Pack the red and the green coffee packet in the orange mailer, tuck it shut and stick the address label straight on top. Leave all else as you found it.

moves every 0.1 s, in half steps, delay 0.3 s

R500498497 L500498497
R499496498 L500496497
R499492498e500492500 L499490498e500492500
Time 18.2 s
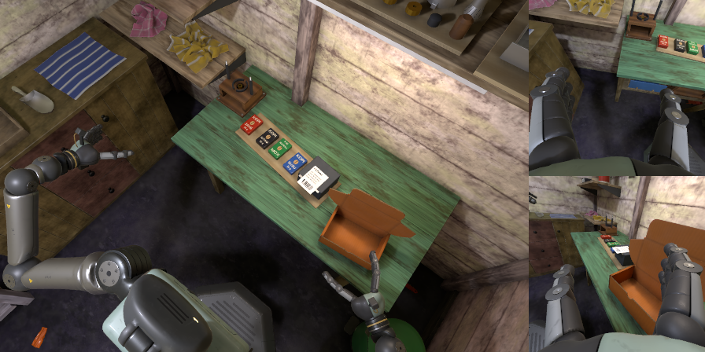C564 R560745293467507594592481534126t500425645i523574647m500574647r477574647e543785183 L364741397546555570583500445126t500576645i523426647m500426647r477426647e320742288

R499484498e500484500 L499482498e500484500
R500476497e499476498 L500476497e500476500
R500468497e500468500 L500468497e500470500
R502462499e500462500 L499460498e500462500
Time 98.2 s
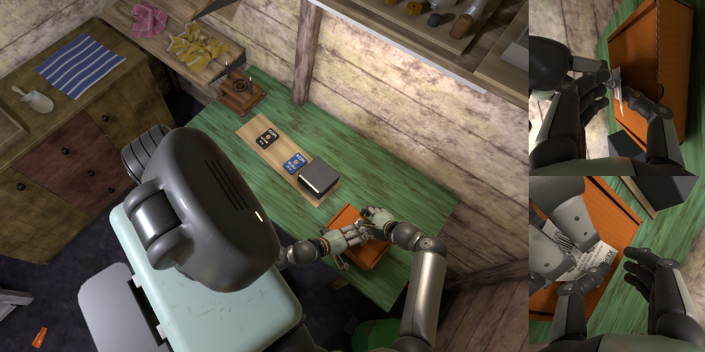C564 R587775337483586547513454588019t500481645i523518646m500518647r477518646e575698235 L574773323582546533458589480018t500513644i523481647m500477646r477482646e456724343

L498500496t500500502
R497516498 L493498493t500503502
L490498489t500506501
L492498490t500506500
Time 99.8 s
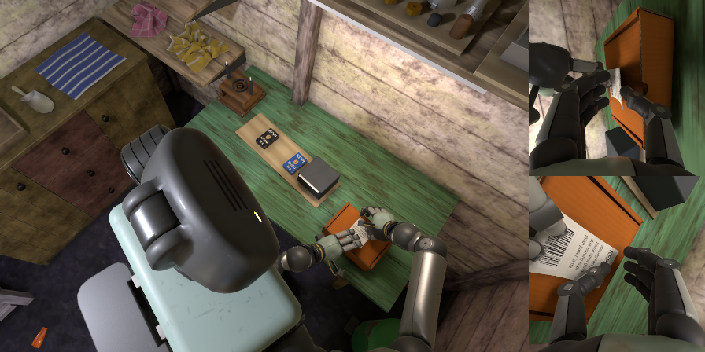C564 R587775337483587547513455588018t500481644i523518646m500518647r477518646e575698235 L569773318582546533458589480020t500514645i523481647m500476647r477482646e454724341

L488492490
hold
Rt500492501
R496504495t500493501
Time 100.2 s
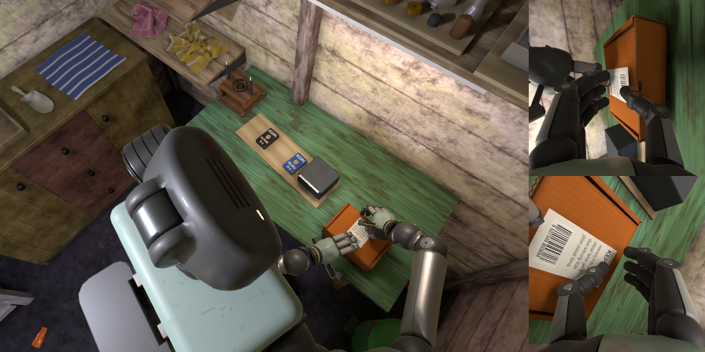C564 R588774338483586547513454588021t500479646i523518646m500518647r477518646e575698235 L566772315582546533458589480020t500514645i523481647m500476647r477482646e452725339

hold
R496496495t500494501 L492492505t500508500i500499500m500505500r500499500
R496482495t500495501 L479480510t500511500i500496500m500501500r500495500
R489474491t500497501 L458472521498506496500t500514500i500492500m500497500r500492500
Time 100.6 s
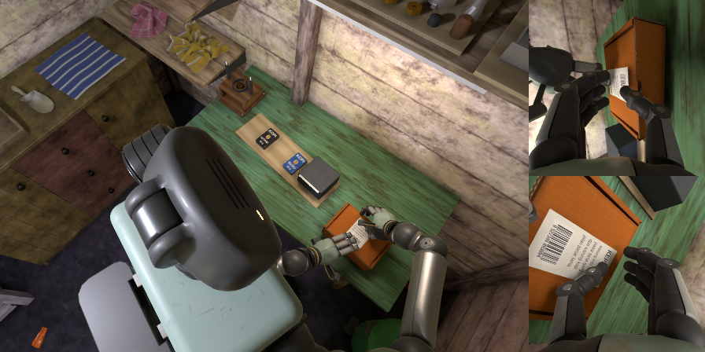C564 R587774338483586547513454588022t500478645i523518646m500518647r477518646e575698235 L566772315582546533458589480020t500514645i523481647m500476647r477482646e452725339

R477474480t500504499 L435466534495516490500t500514500i500489500m500492500r500489500e437480590
R468492472t500506499 L419464545494522484500t500513500i500488500m500489500r500488500e422464617
R470512473t500506499 L411464550493524481500t500513500i500488500m500489500r500488500e415446624
R477526480 L413466546492526483500t500511500i500491500m500491500r500490500
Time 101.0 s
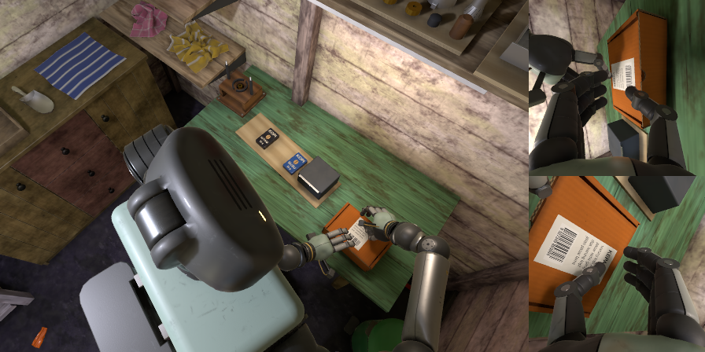C564 R585770335483587547513455588026t500474646i523518646m500518647r477518646e576698231 L558766319585544528460590480033t500526645i523475647m500474647r477475646e444723350

R490530489 L420468543494526484500i500494500m500494500
R498514496 L435474534494520487500
R498488499 L457482522495512490500
R485480486 L476490511497508493500
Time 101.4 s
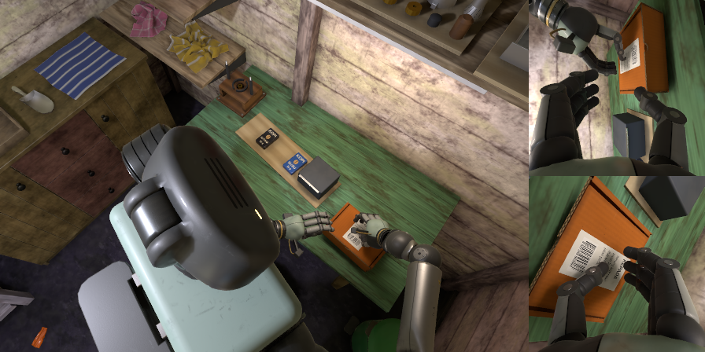C564 R581775331483587547513455588020t500480645i523518646m500518647r477518646e573700226 L540758329594534509468593482056t500538645i523464647m500464647r477463646e426709374

R466488464 L489496502
R462506459
R477520476
R493512493
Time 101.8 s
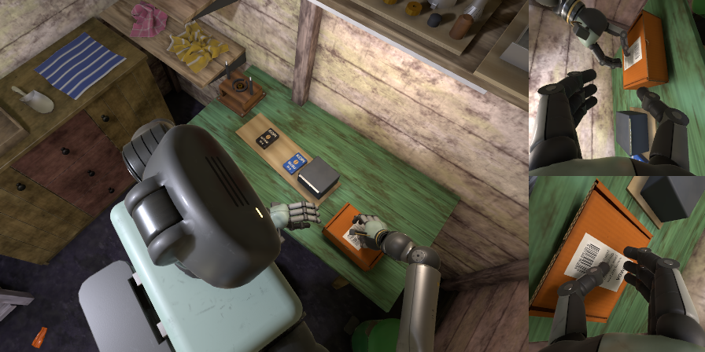C564 R577773327483587547513455588020t500480645i523518646m500518647r477518646e573700222 L534756332595530501471594482059t500540645i523462647m500462647r477462646e420703381

R497486501 L499500502
R501458491
R506436476502502497500
R512428453507506493500
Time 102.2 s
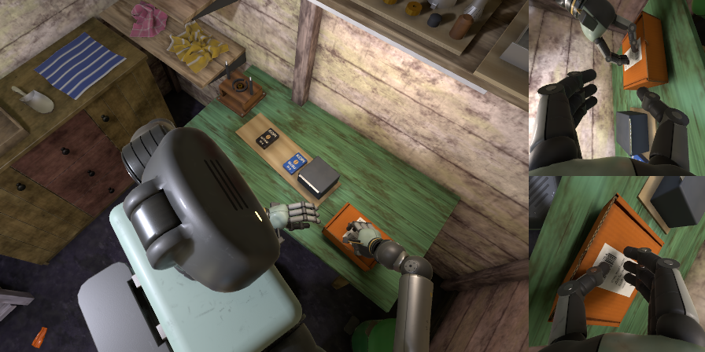C564 R574774324483587547513455588020t500480645i523518646m500518647r477518646e571701218 L534756332595530502471594482059t500540645i523462647m500462647r477462646e420703381

R518432428509508489500
R519440415512508489500
R520444418512508489500
R516454434508506491500
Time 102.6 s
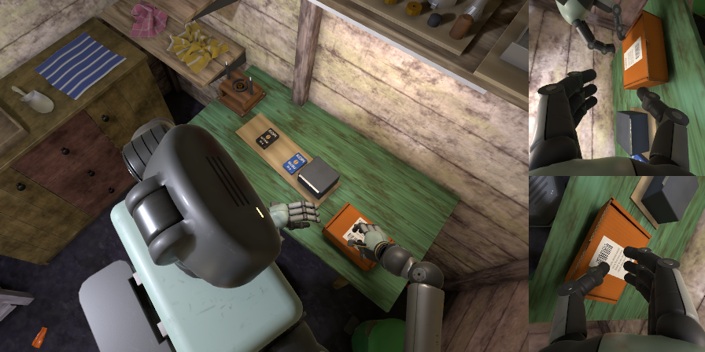C564 R577760315489585551514450586020t500480645i523518646m500518647r477518646e573696205 L533756332596530502471594482059t500540645i523462647m500462647r477462646e420703381

R511468457506504494500
R505484477505504496500
R501494491
R500496496
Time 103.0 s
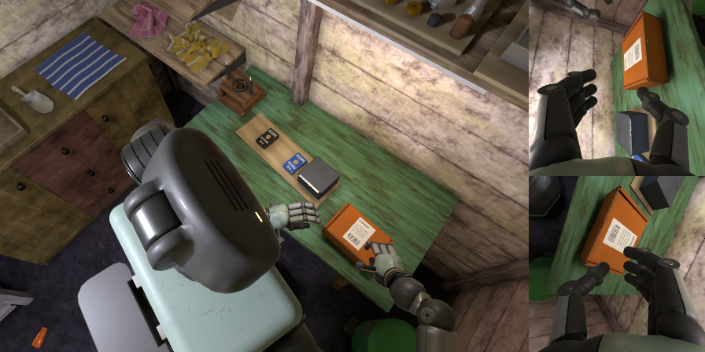C564 R581750301498582557514444581020t500480645i523518646m500518647r477518646e571686186 L533756332595530502471594482059t500540645i523462647m500462647r477462646e420703381

R498498499
hold
hold
hold
